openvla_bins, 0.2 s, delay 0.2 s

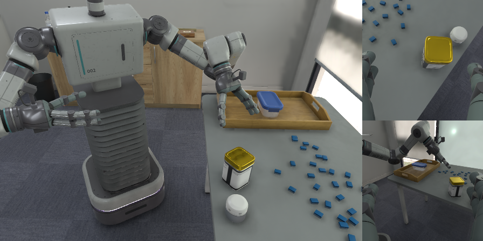R -251 -40 622, 85 -23 48, 53 46 -71, 126, tips 0 -75 146, 12 74 147, -12 74 147. L 191 -15 777, 33 94 -3, -82 27 -50, 126, tips 0 75 145, 12 -74 147, -12 -74 147. Camera 1383, 1 -83 -56

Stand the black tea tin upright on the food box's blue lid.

128 128 128 128 128 128 255 128 128 128 128 128 128 128 128 128 126 151 125 142 126 133 255 128 128 128 128 128 128 128 128 128
